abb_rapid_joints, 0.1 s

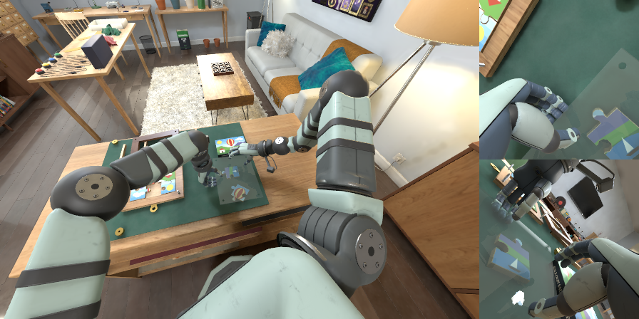R joints 126 41 -20 110 -58 -1 -84, 474 -277 46, 32 30 -90, 65 62 43, 62, tips 13 2 105, 20 77 105, 5 77 105, -8 34 55. L joints 106 -20 60 63 59 -31 68, 452 -158 36, -23 -62 -75, -26 -70 67, 25, tips 12 -21 104, 18 -58 105, 3 -59 106, -10 -59 102. Torso joints 675. Base. Head -34 52. Camera 117 -44 601, 51 -34 -79, -56 -83 0
T_ROB_R: MoveAbsJ [126.2,40.7,-20.4,110.1,-58.2,-1.4,-83.7], vmax, fine, tool0;
T_ROB_R: g_MoveTo 62.2;
T_ROB_R: Set_thumb [12.6,2.3,105.2];
T_ROB_R: Set_index [19.7,77.2,105.4];
T_ROB_R: Set_middle [5.2,77.1,104.9];
T_ROB_R: Set_ring [-8.1,34.2,55.0];
T_ROB_L: MoveAbsJ [106.0,-20.2,60.3,63.0,59.1,-30.7,68.0], vmax, fine, tool0;
T_ROB_L: g_MoveTo 24.9;
T_ROB_L: Set_thumb [12.4,-20.9,104.1];
T_ROB_L: Set_index [17.6,-58.0,105.4];
T_ROB_L: Set_middle [3.5,-58.7,105.5];
T_ROB_L: Set_ring [-10.4,-58.7,102.2];
Set_torso [674.8];
Set_base [0.0,0.0,0.0];
Set_head [-33.7,52.2];

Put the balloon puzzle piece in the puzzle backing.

T_ROB_R: MoveAbsJ [126.0,40.8,-20.3,110.0,-58.2,-1.3,-83.8], vmax, fine, tool0;
T_ROB_R: g_MoveTo 64.3;
T_ROB_R: Set_thumb [12.6,0.3,104.2];
T_ROB_R: Set_index [19.6,77.3,105.4];
T_ROB_R: Set_ring [-8.1,34.2,55.1];
T_ROB_L: MoveAbsJ [105.8,-21.5,60.2,61.8,59.2,-31.2,68.2], vmax, fine, tool0;
T_ROB_L: g_MoveTo 25.2;
T_ROB_L: Set_thumb [12.2,-20.6,104.2];
T_ROB_L: Set_index [17.5,-58.2,105.5];
T_ROB_L: Set_ring [-10.4,-58.6,102.2];
Set_base [-0.1,0.0,0.0];
